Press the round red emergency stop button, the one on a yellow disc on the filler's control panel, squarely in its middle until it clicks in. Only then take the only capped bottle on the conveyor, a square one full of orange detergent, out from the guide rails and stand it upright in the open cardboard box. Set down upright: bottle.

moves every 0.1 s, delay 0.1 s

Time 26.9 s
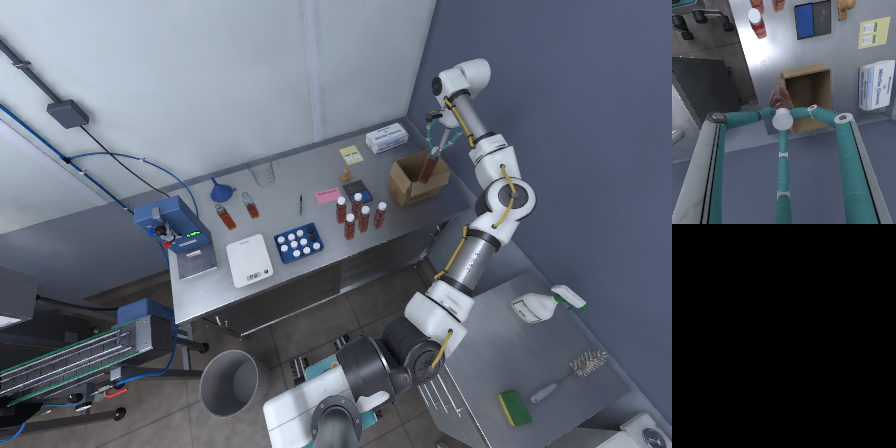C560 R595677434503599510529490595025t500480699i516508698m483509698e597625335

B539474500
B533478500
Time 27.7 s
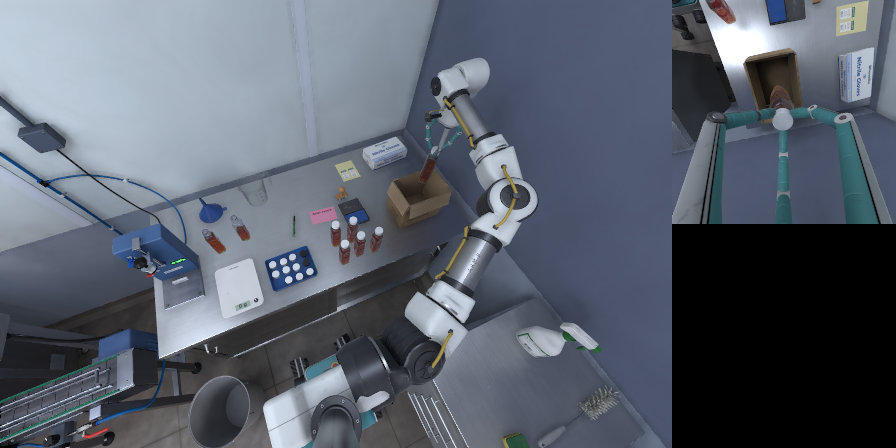C560 R593677433503599510529490595025t500480699i516508698m483509698e596625333

hold
hold
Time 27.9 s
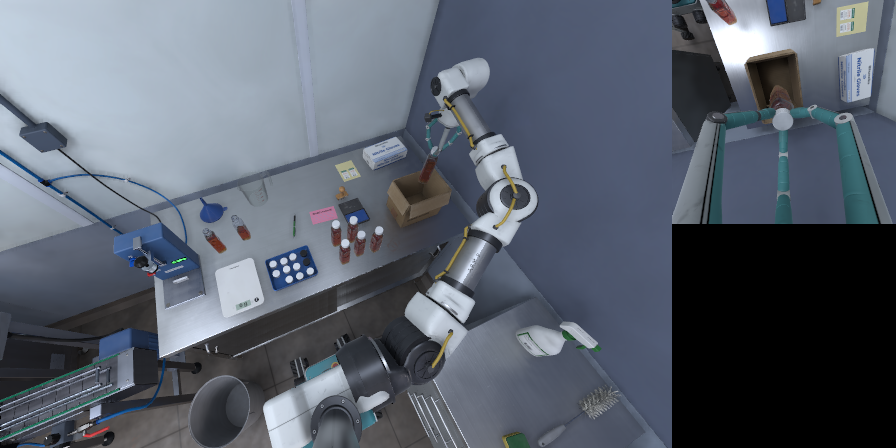C560 R594677433503599510529490595025t500480699i516508698m483509698e596625335

hold
hold
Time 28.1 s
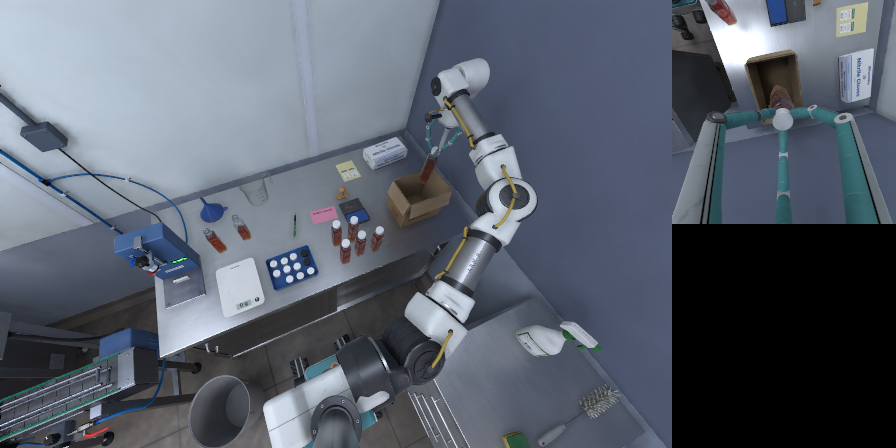C560 R594677434503599510529490595025t500480699i516508698m483509698e597625335

hold
hold
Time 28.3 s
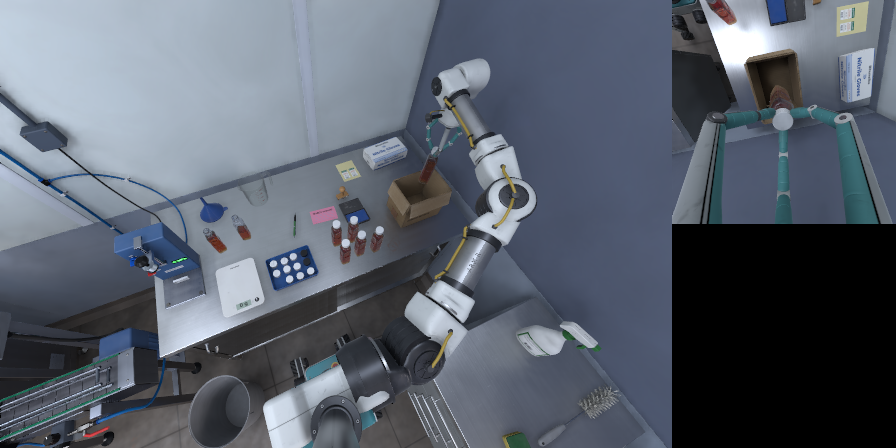C560 R595677434503599510530490595025t500480699i516508698m483509698e597625335

hold
R500507497
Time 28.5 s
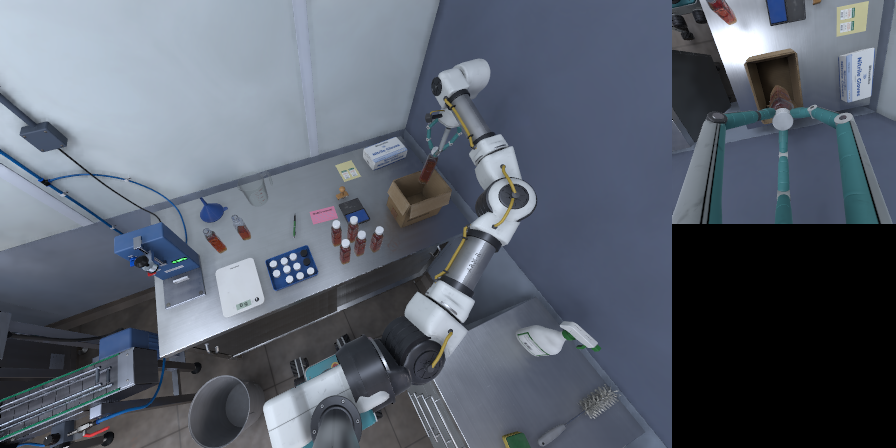C560 R595677434503599510529490595025t500480699i516508698m483509698e597625335

R502518497
R504530498
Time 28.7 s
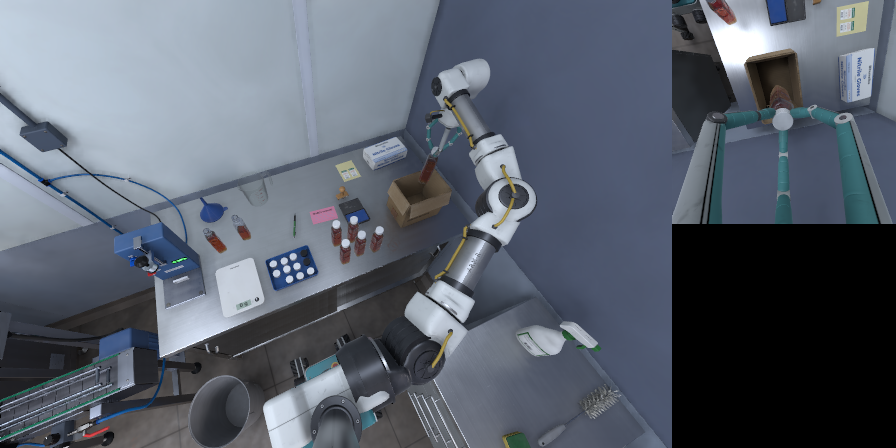C560 R595678434503599510529490595025t500480699i516508698m483509698e597625335

R504538499
R502547498
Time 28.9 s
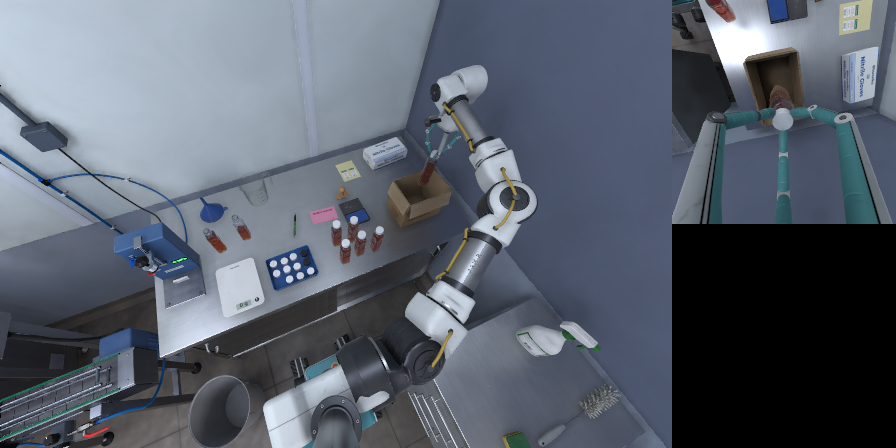C560 R595683434503599510529490595025t500480699i516508698m483509698e599628335

R501554497
R500559497
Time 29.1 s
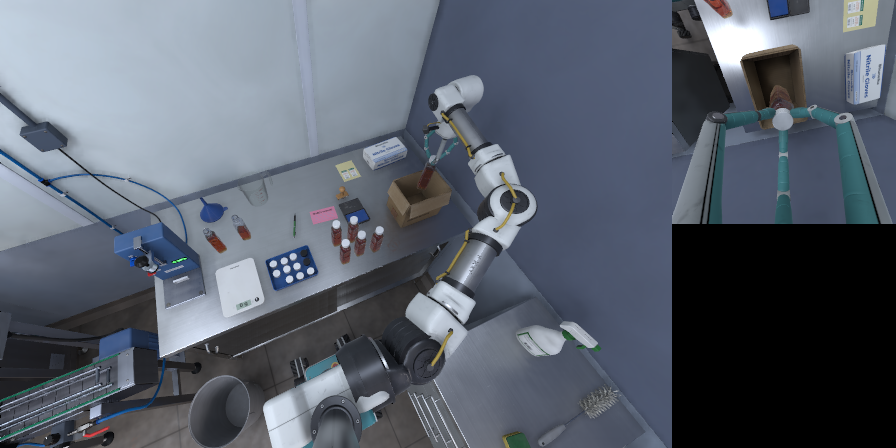C560 R596691434503599510529490595025t500480699i516508698m483509698e601631334

R500561497
R499559498
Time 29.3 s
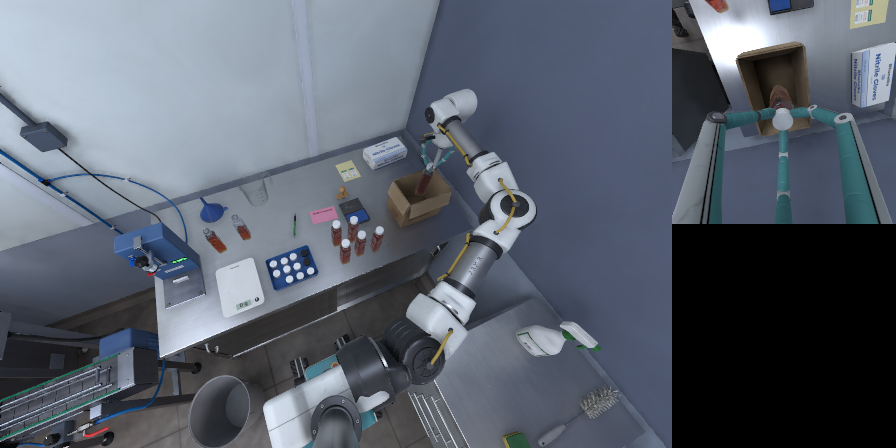C560 R596701434503599510529490595025t500480699i516508698m483509698e603635334

R499554498
R499546497e501522504
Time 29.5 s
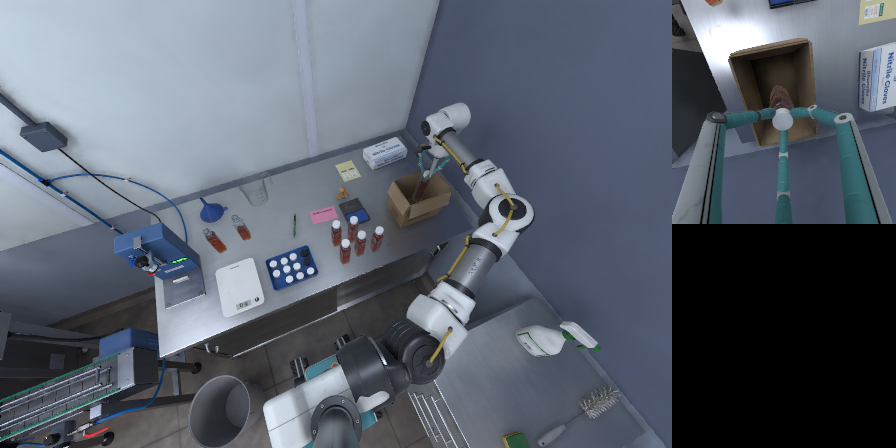C560 R596713434503599510529490595025t500480699i516508698m483509698e604640334

R499538497
R499529497
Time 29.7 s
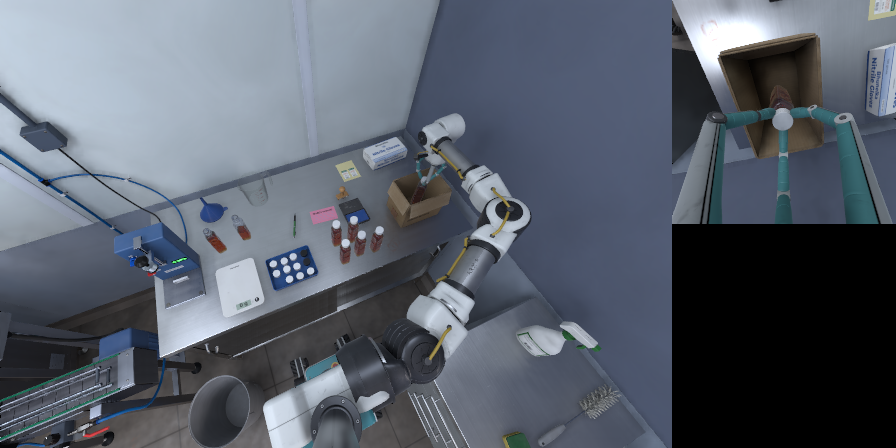C560 R596722434503599510529490595025t500480699i516508698m483509698e605643334

R499521498
R499514497
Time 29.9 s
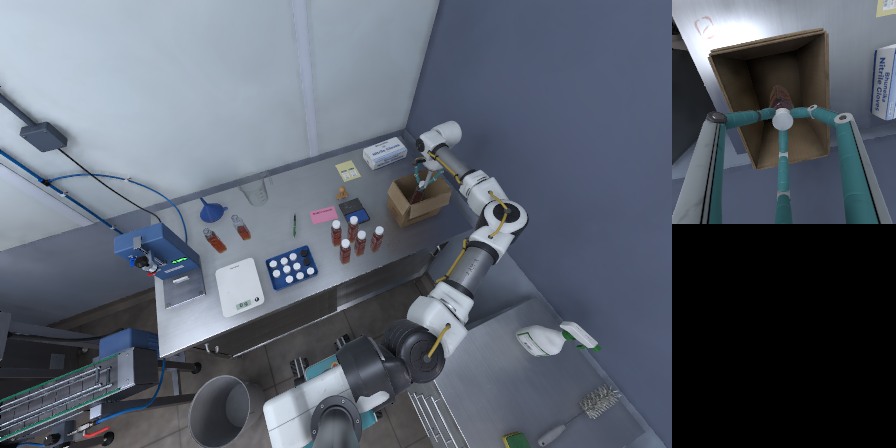C560 R596728434503599510529490595025t500480699i516508698m483509698e605646334

R499508497
R500503497
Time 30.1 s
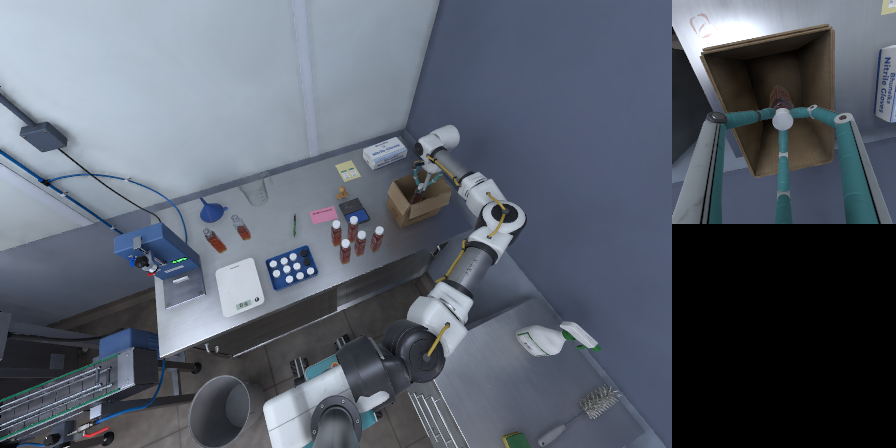C560 R596731434503599510529490595025t500480699i516508698m483509698e605647334

Rt499529490i470478485
hold
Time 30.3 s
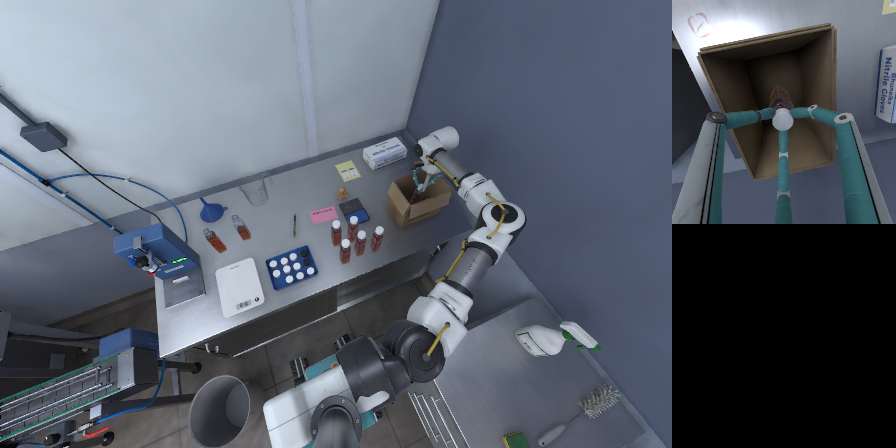C560 R596732434503599510529489595025t500480699i516508698m483509698e606647335

hold
R499498498
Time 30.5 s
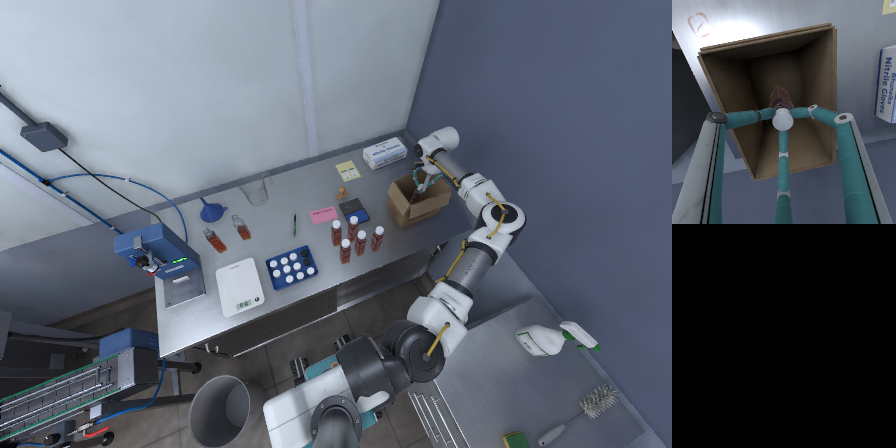C560 R596732434503599510529489595025t500480699i516508698m483509698e606647335

hold
hold
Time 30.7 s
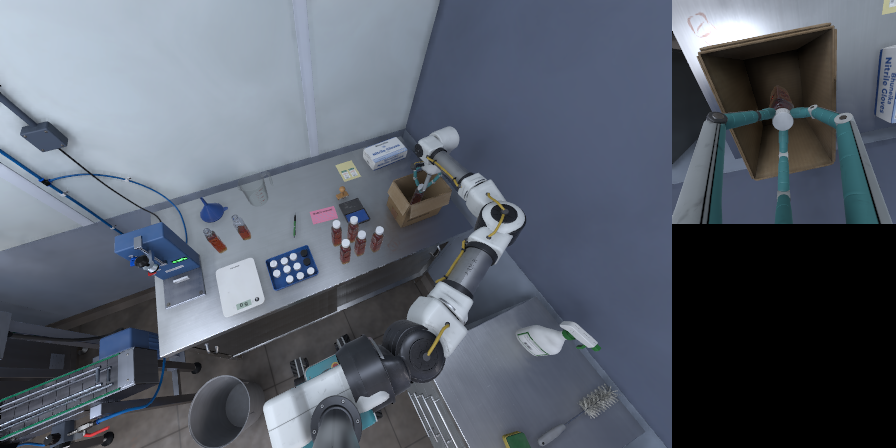C560 R596732434503599510529489595025t500480699i516508698m483509698e606647335

hold
hold
